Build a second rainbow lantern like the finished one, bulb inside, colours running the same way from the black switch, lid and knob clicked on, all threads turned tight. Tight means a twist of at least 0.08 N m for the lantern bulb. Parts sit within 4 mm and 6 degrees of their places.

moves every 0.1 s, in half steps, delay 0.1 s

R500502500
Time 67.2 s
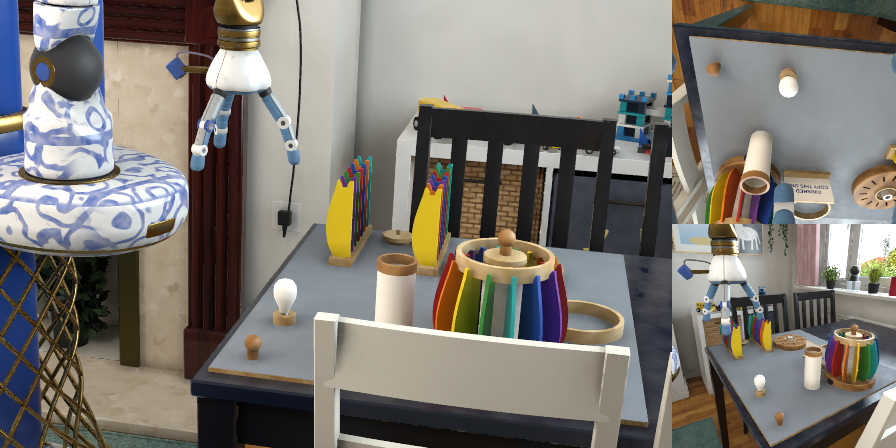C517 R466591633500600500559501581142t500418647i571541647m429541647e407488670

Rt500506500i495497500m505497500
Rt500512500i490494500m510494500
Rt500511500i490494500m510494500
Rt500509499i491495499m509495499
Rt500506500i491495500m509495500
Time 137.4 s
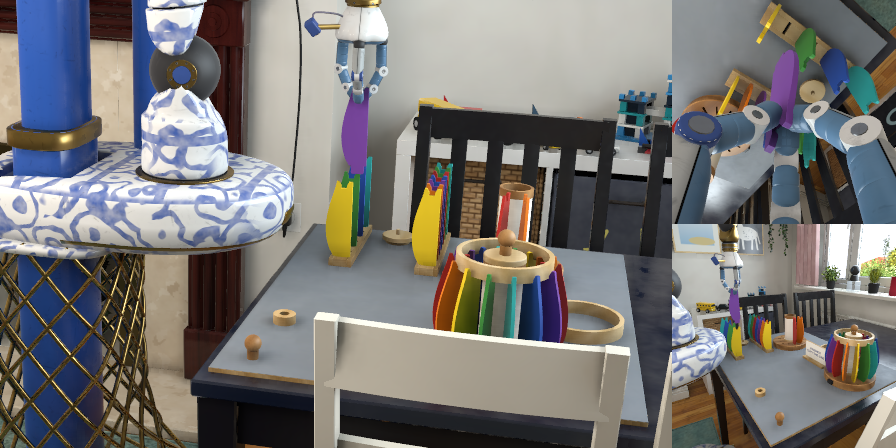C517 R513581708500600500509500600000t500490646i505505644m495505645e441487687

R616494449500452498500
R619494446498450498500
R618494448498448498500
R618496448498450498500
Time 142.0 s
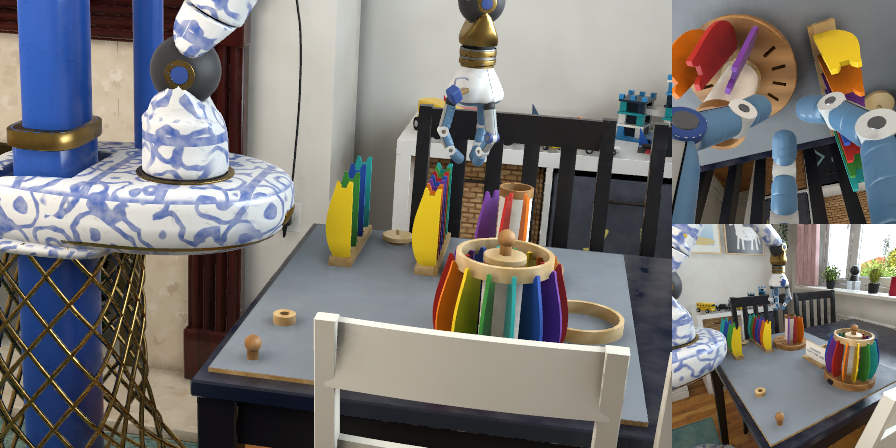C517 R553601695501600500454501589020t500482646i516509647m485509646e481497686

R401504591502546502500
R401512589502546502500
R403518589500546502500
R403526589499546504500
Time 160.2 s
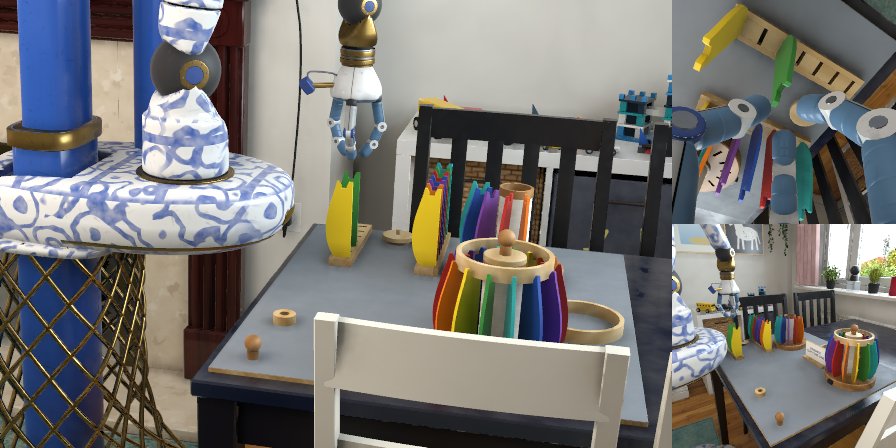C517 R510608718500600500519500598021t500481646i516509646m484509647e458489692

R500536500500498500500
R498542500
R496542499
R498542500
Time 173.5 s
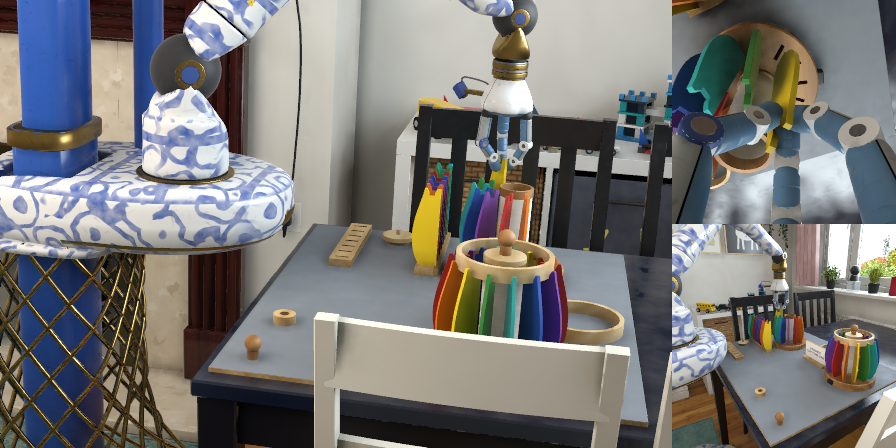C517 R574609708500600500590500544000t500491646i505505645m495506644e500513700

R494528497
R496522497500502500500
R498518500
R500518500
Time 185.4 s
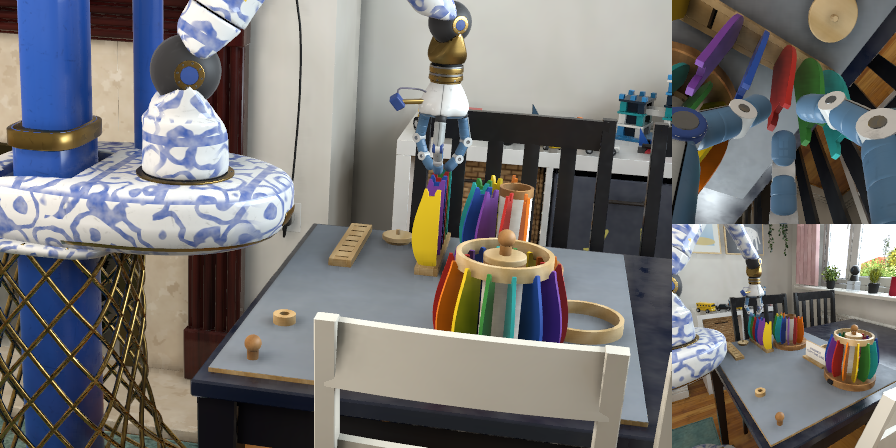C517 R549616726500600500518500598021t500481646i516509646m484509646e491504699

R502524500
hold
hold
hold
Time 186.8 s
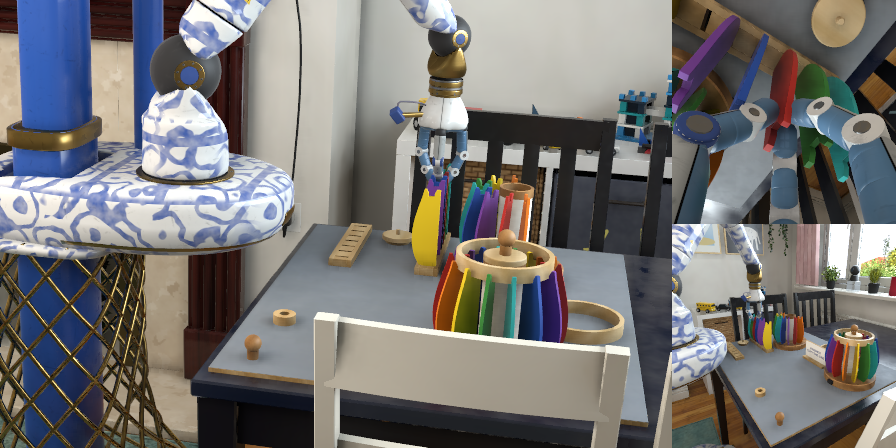C517 R549621726500600500518500598007t500487647i509506647m491506647e493506699

R500496500t500507497i493495495m507495496
R500468500t500519490i479487483m522487485
R500434500t500529481i469481469m533481471
R498402500t500531478i467480466m534480467
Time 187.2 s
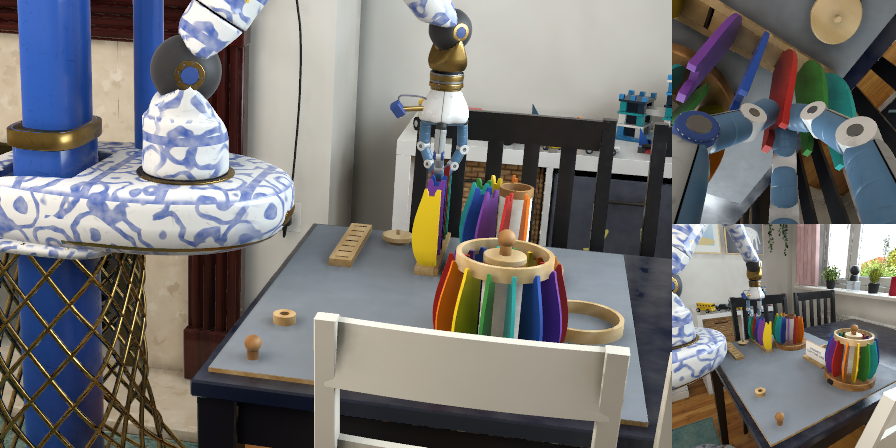C517 R549616726500600500518500598001t500488646i505504646m494504645e492505699

R498382500i467480465
R500374500i467480466
R507378497500508502500
R527398487500536502500
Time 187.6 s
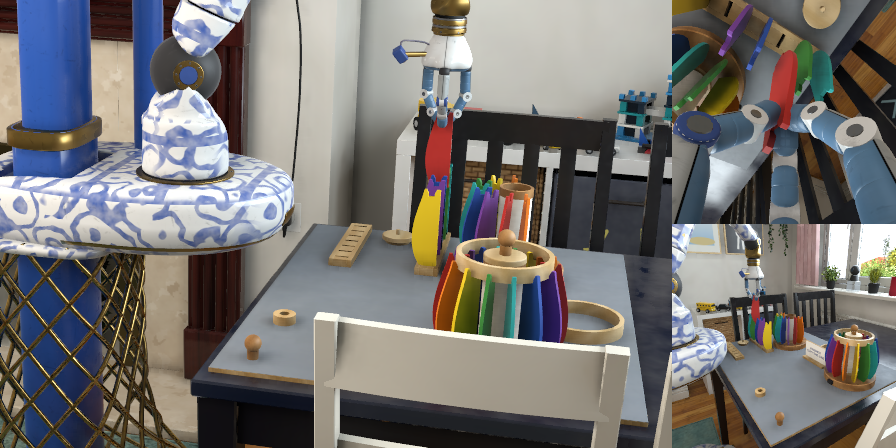C517 R549591726500600500518500598000t500489646i504504645m495504645e482498695

R550426475500568502500
R568456466500590502500e532520514
R577480462500602502500
R579496462500608500500
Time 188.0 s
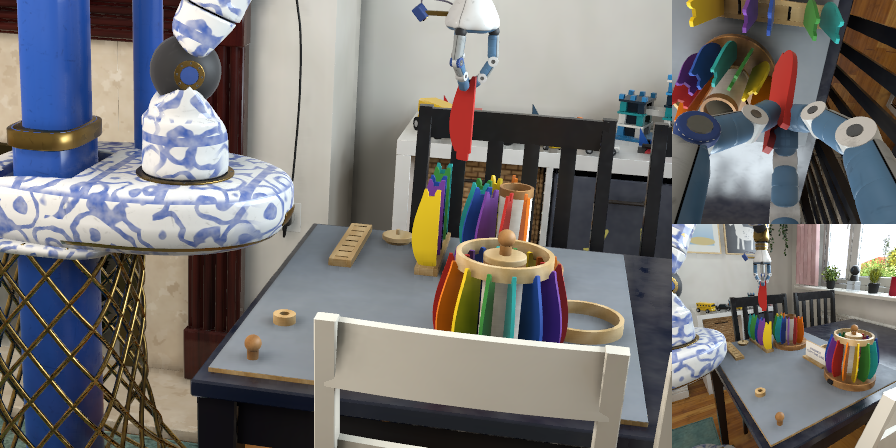C517 R560576720500600500564500577000t500489646i504504645m495504645e483499696

R579502458500608500500
R577506460500608500500
R577510460500606500500
R572522463500598500500
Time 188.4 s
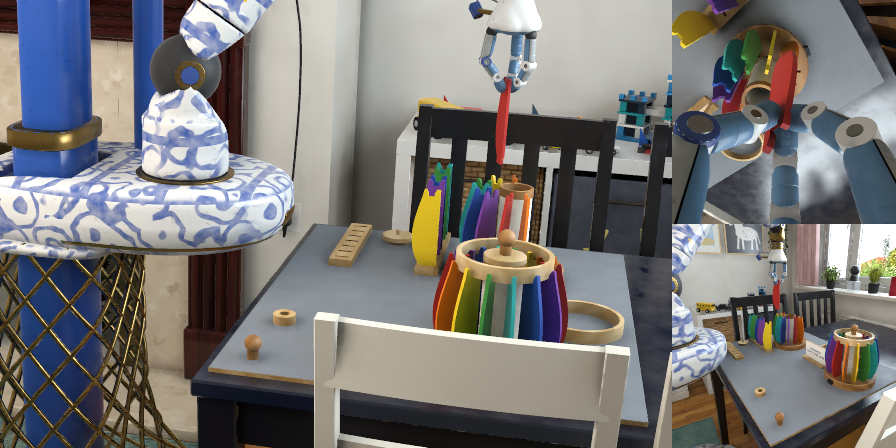C517 R578576711499600500600501498000t500489646i504504645m495504645e499511699

R561538467498584500500
R539566479498554500500
R516592491500524498500
R504604499
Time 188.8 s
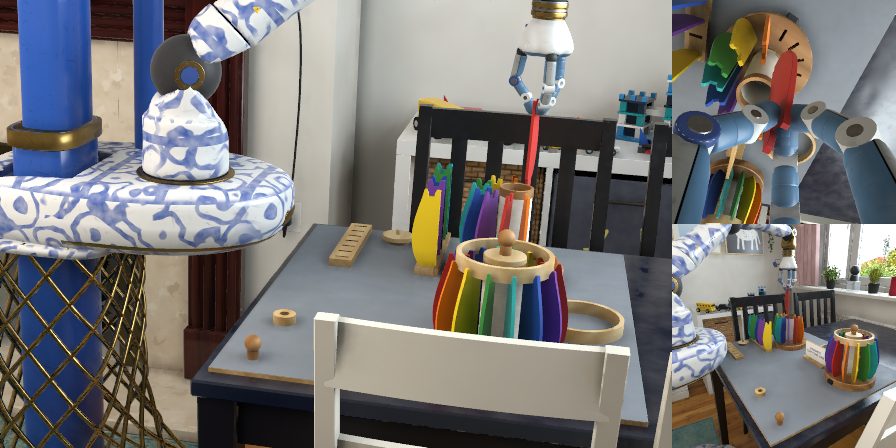C517 R587586706499600500591501458000t500489646i504504645m495504645e507520699

R500604502
R500590502
R498570500
R498538500
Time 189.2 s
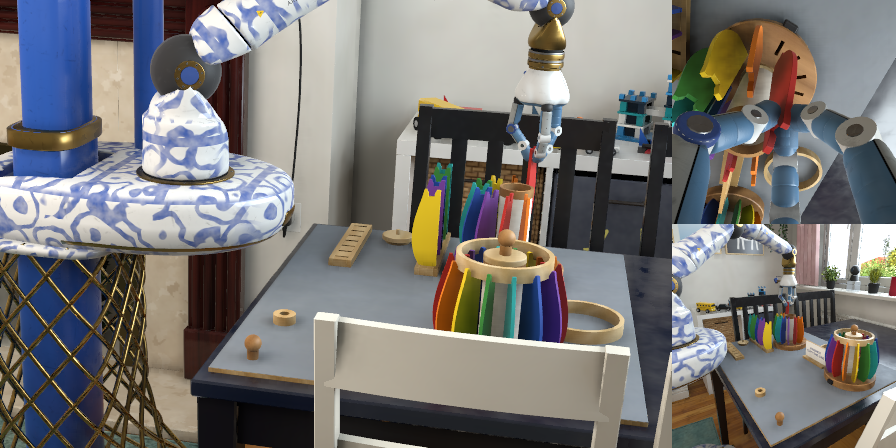C517 R588606706499600500591501458000t500489646i504504645m495504645e509524700

R498514500
R498502500
hold
R500504500
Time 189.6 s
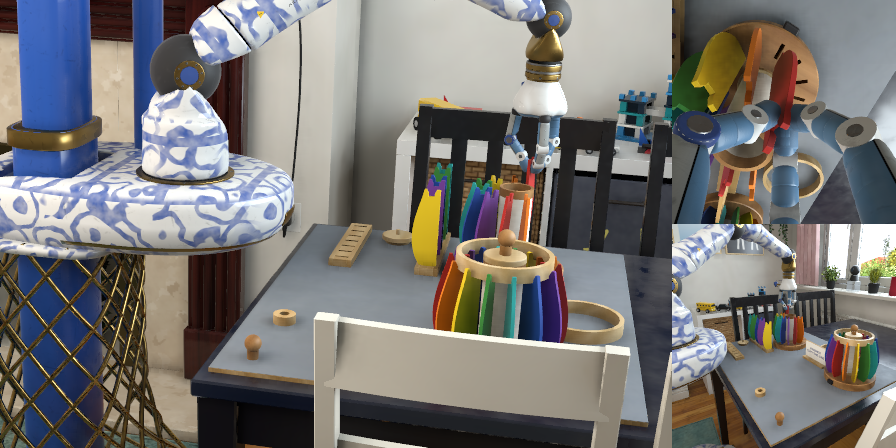C517 R587609706500600500591500458000t500489646i504504645m495504645e510524700

R499516504500502500500
R497526506500504500500
R497528506
R498522502
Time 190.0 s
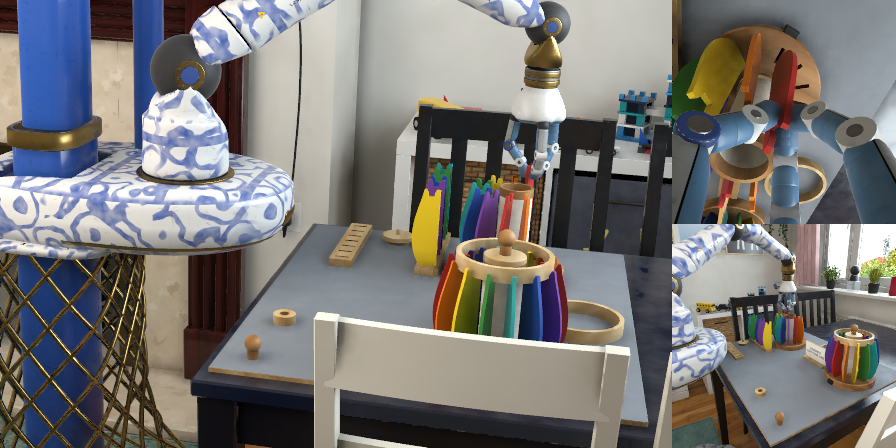C517 R587612707500600500590500456000t500489646i504504645m495504645e510525701

R498518500
R498518500
R500522500
R500524500
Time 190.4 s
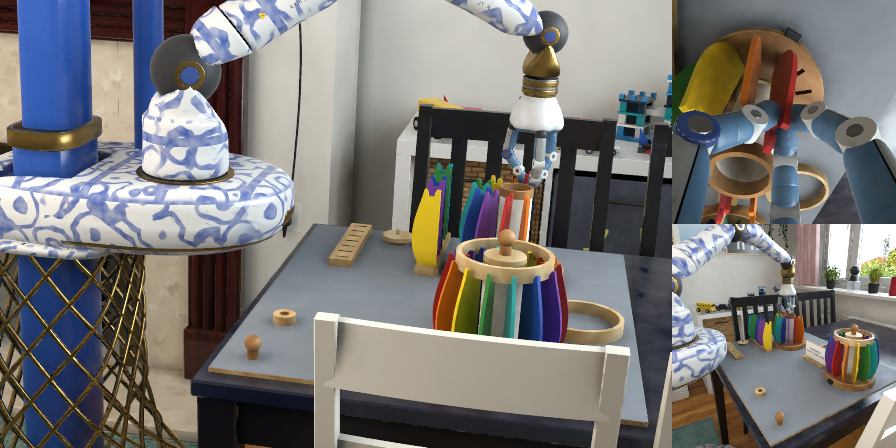C517 R587616707500600500590500456000t500489646i504504645m495504645e511526701

R500516498
R500506500
R500506500
hold
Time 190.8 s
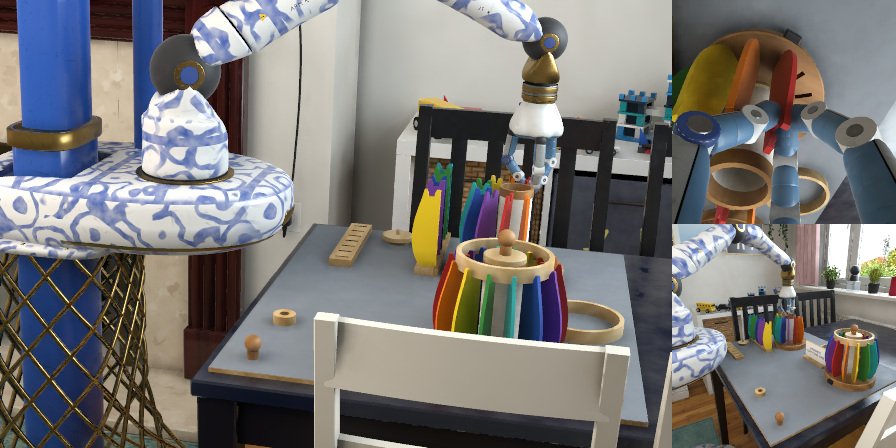C517 R587618707500600500590500456000t500490646i504504645m495504645e511527701

hold
R500506498t500523485i474484476m526484477
Rt500508496i490494494m510494494
R502506498t500499500i501500500m499500500
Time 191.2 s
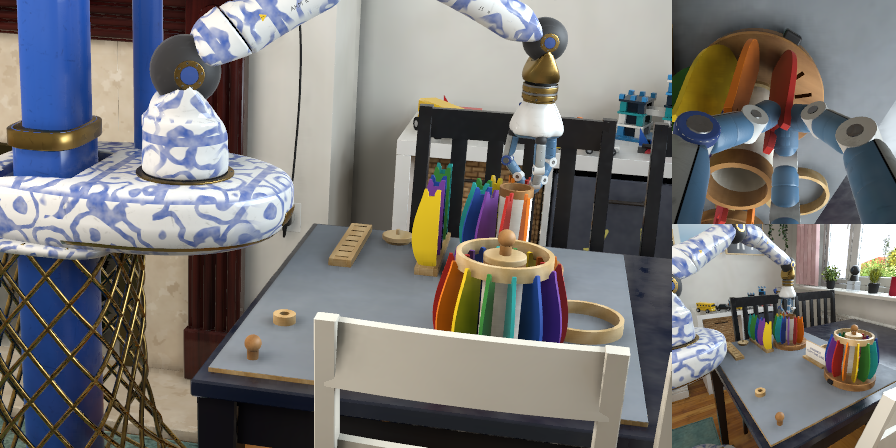C517 R587618707500600500590500456000t500489646i505504646m495504645e511527701

R502506498t500499500i501500500m499500500
R502506498t500499500i501501500m499501500
R502500498t500499499i501501499m499501499
R502492498t500495500i505503500m495503500
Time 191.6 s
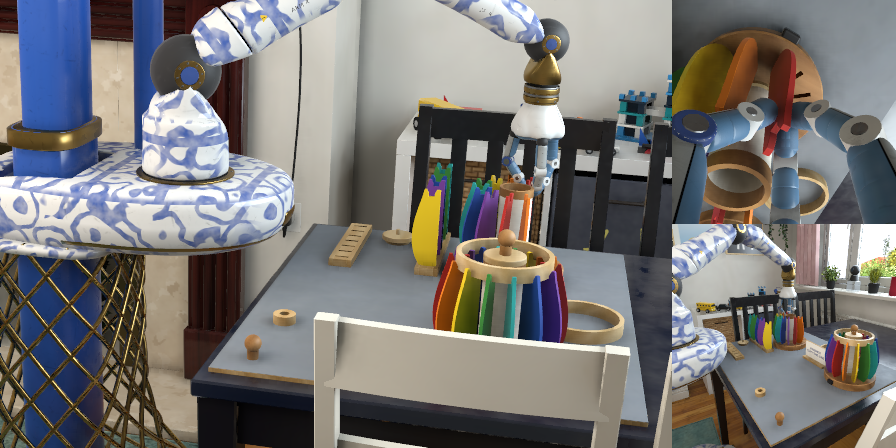C517 R587619707500600500590500456005t500486646i507506646m493506645e512528701

R500482498t500493500i508503500m493503501
R498456500m493502501
R494434501500492500500t500499500m495501501
R471432503500462500500
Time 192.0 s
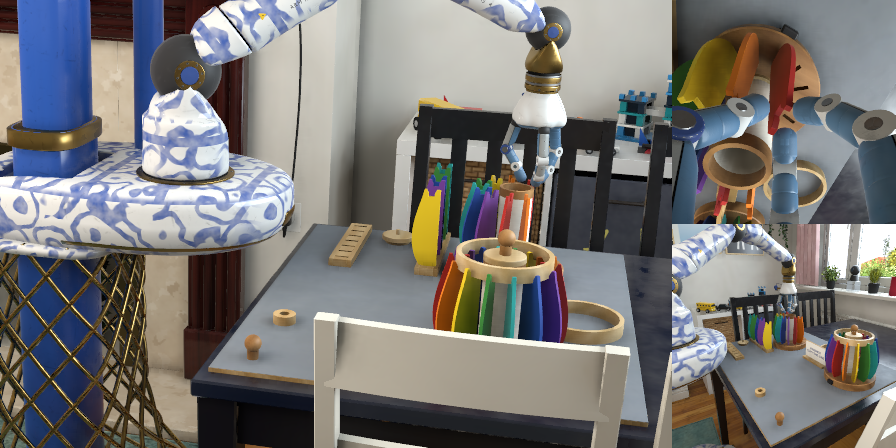C517 R587612707500600500590500457019t500480646i514508646m486508646e511526701

R444446505500428500500i501501500
R425468508500406500500
R417488508498394500500
R415504508498392500500
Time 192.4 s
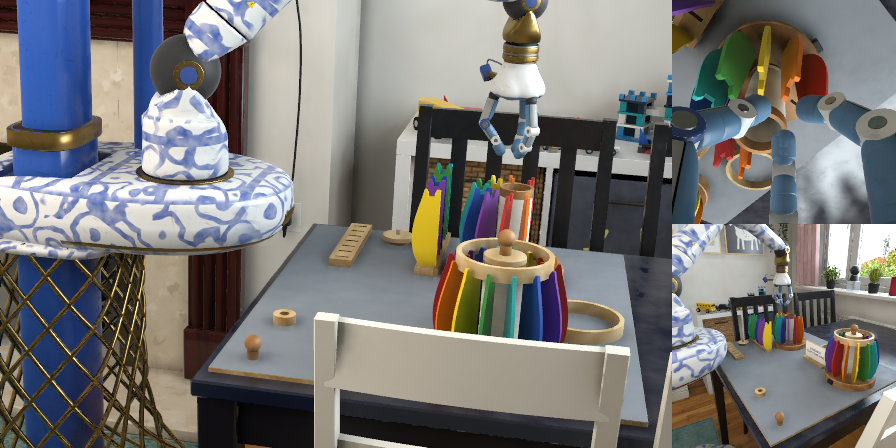C517 R575602708501600500600499509020t500481646i515509646m484509646e501514698

R411512507500390500500
R411518507500390502500
R415522506500392502500
R425526508500402502500
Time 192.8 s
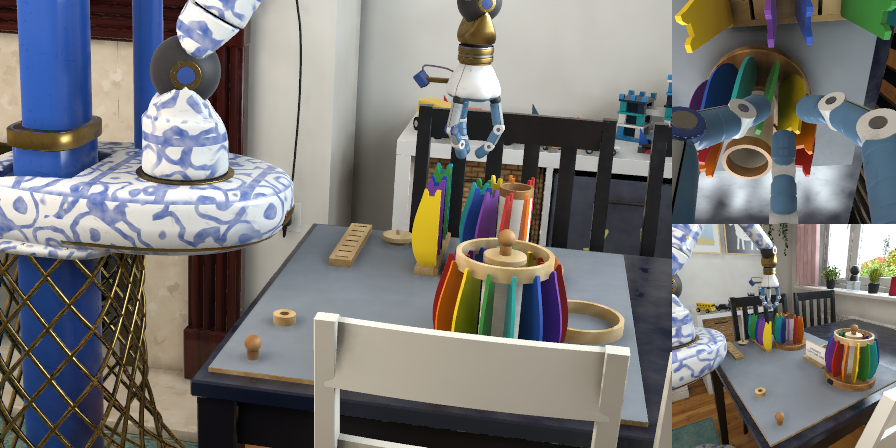C517 R557604709501600500563499578020t500481646i515509646m484509646e490503693

R436526506500418502500
R463516503500452502500
R485506501500482502500
hold
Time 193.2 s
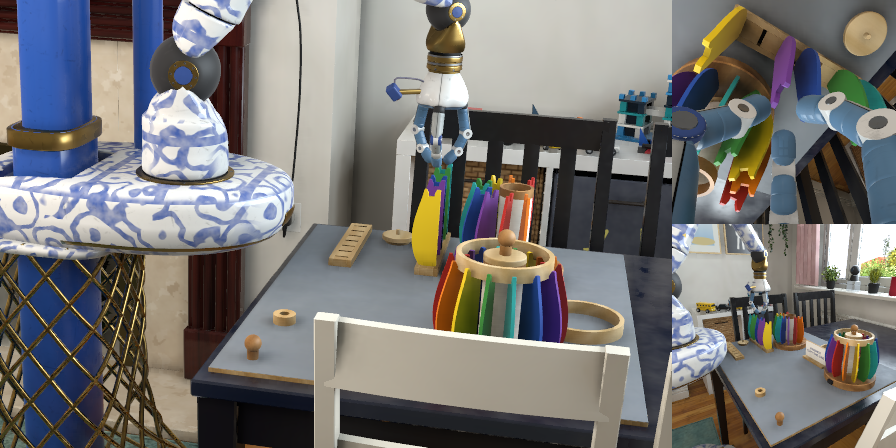C517 R546608710500600500519500598020t500481646i515509646m484509646e484499689

hold
R500520498
R500536498500500500500
R500544500
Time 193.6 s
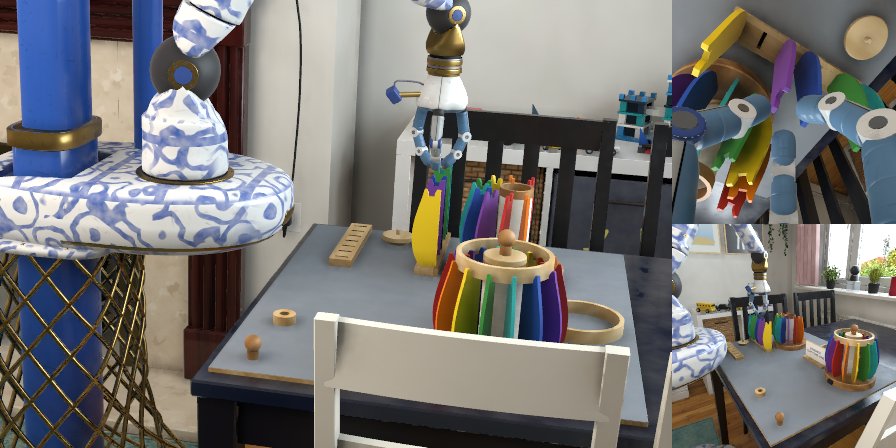C517 R546610710500600500519500598020t500481646i515509646m484509646e485499689

R498542500e514510511
R498540500
R500536500
R500524500
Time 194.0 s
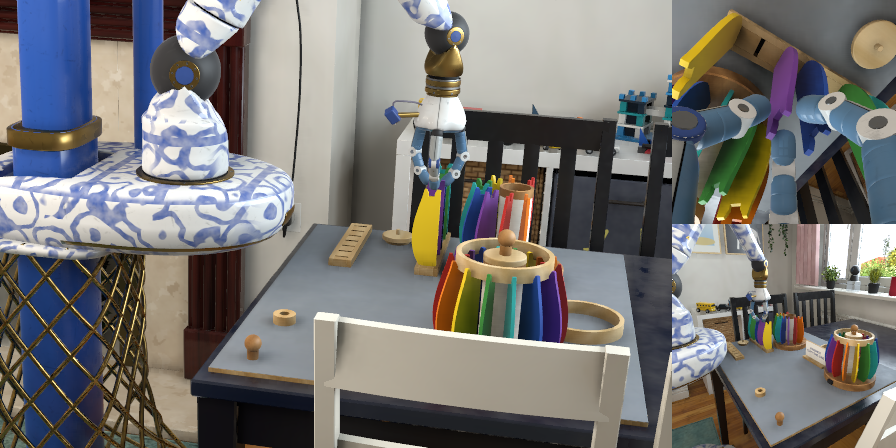C517 R546619710499600500518500598020t500481646i515509646m484509646e489502691

R498510500
hold
hold
Rt500502500i499499500m502499500
Rt500504500i497498500m504498500
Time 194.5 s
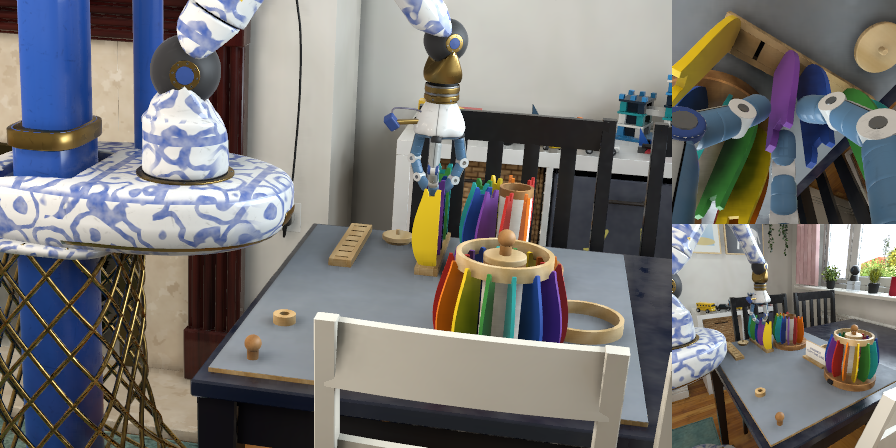C517 R546621710500600500518500598020t500481646i515509646m484509646e490503691

hold
Rt500504500i497498500m504498500
Rt500504500i496498500m504498500
R500502498t500504500i497498500m504498500
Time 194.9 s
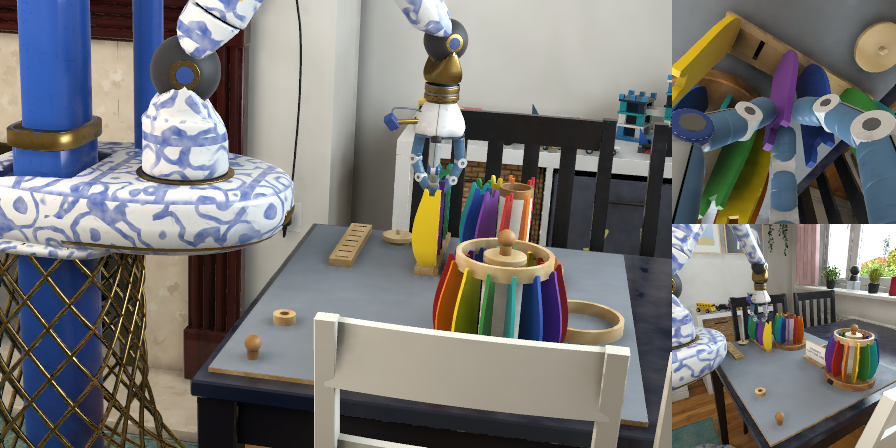C517 R546621710500600500518500598011t500486646i512507646m489507646e490503691

Rt500504500i496498500m504498500
Rt500499500i496497500m499500500
Ri496497500
R500498500i495496500
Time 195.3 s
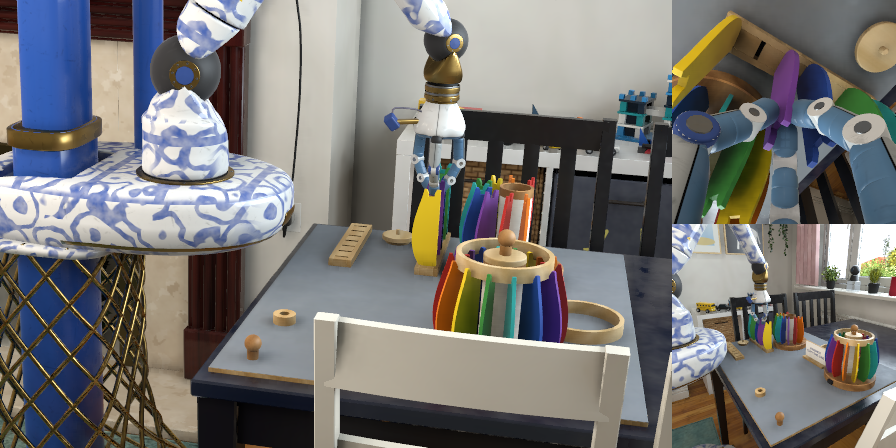C517 R546621710500600500518500598007t500487647i509506647m491506647e490503691

R500470500t500501500m501499500
R502434500500502500500t500513494i486491490m516491491
R509402498500512500500t500525485i474484476m529483477
R515384497500522500500t500531478i467480464m535480466
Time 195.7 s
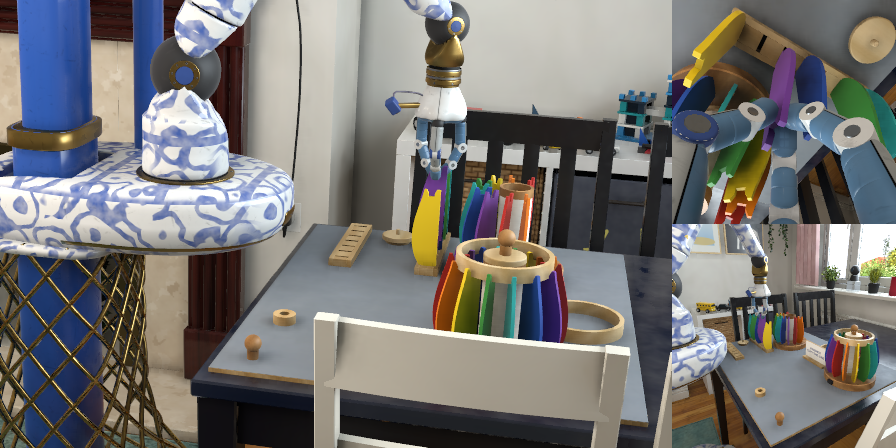C517 R547608710500600500522500598001t500488646i504503646m494504645e484499690

R524378494500534500500m533481467
R532382494500546502500
R549402491502568502500t500529480
R565426488502590502500
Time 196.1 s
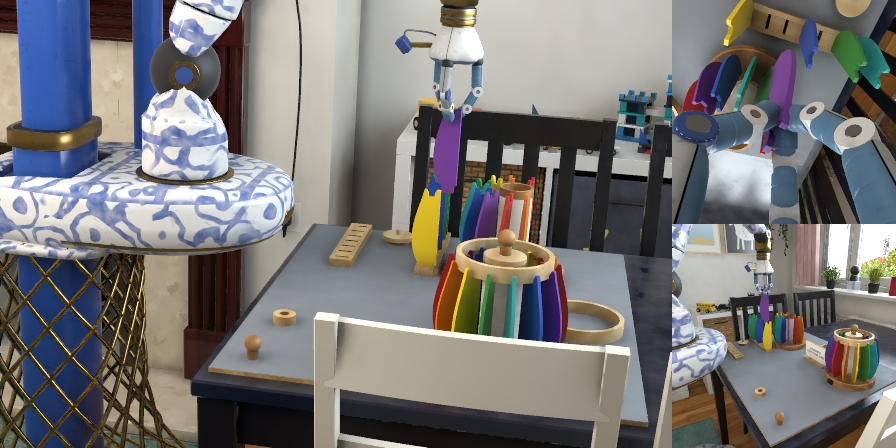C517 R552586709500600500547500588000t500489645i504504645m494504645e478496690

R574454486500604502500
R576476486500608502500
R576492486500608500500
R576500484500606500500
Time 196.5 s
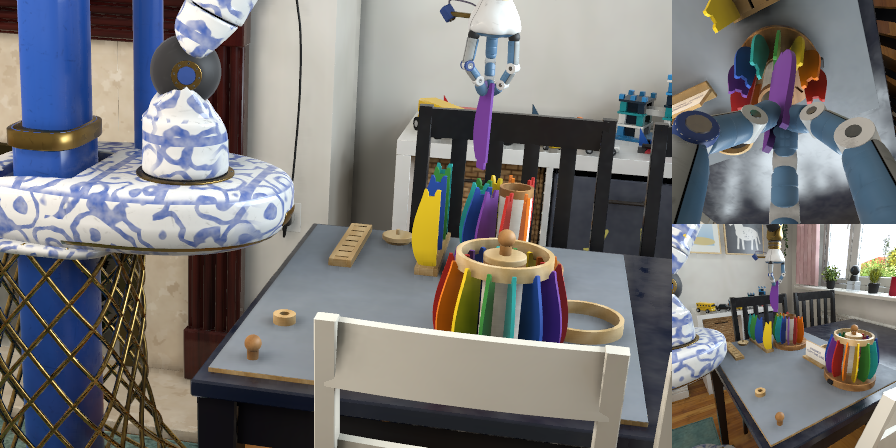C517 R567576706499600500594501534000t500489645i504504645m494504645e487501692

R576504484500608500500
R576510486500608500500
R576516486500606500500
R572530486500600500500
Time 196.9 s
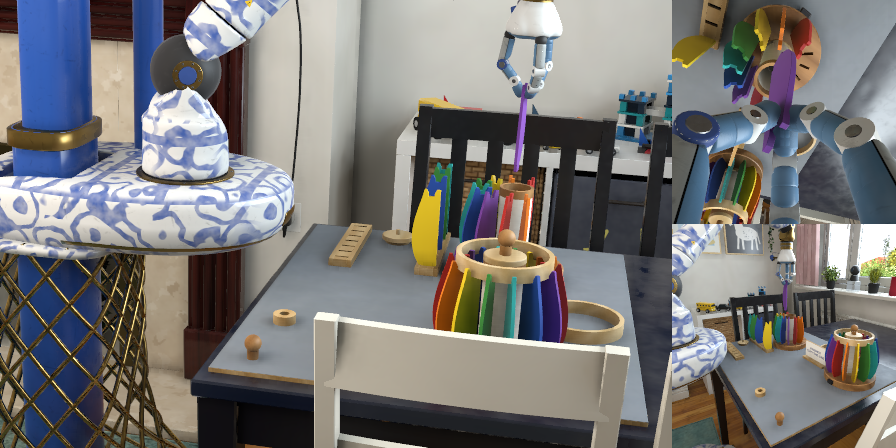C517 R585577703499600500586501449000t500489645i504504645m494504645e505517696

R549566489498570498500
R525600495498536498500
R509612498500514498500
R504608499
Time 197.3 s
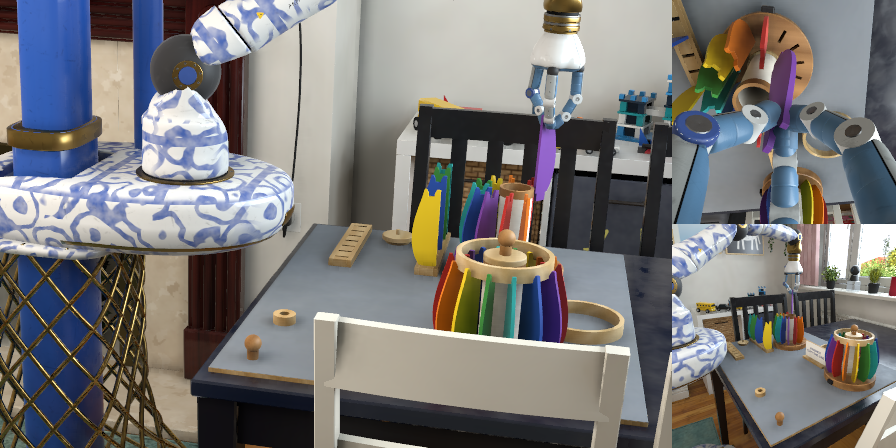C517 R592594701499600500563500422000t500489645i504504645m494504645e511526697

R500592500
R498568502
R498540500
hold
